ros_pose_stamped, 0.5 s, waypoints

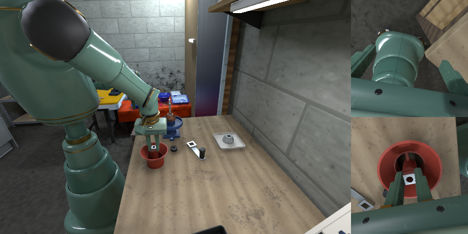R 245 -451 81, 1 0 -100, -83 56 -1, 19. L 348 -22 55, 0 0 -100, 0 -100 0, 110. Base. Camera 46 -913 473, 49 74 -46, 83 -56 -3
right_pose: {position: {x: 0.2453, y: -0.4507, z: 0.0815}, orientation: {x: -0.467, y: 0.884, z: -0.002, w: 0.002}}
right_gripper: {position: 0.0188}
left_pose: {position: {x: 0.3476, y: -0.0222, z: 0.0549}, orientation: {x: -1.000, y: 0.000, z: 0.000, w: 0.001}}
left_gripper: {position: 0.1100}
base: {forward: 0.0000, left: 0.0000, turn_left: 0.000}

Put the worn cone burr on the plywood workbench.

right_pose: {position: {x: 0.2453, y: -0.4507, z: 0.0855}, orientation: {x: -0.467, y: 0.884, z: -0.003, w: 0.003}}
right_gripper: {position: 0.0348}
left_pose: {position: {x: 0.3475, y: -0.0218, z: 0.0560}, orientation: {x: -1.000, y: 0.000, z: 0.000, w: 0.000}}
base: {forward: -0.0001, left: -0.0004, turn_left: 0.000}
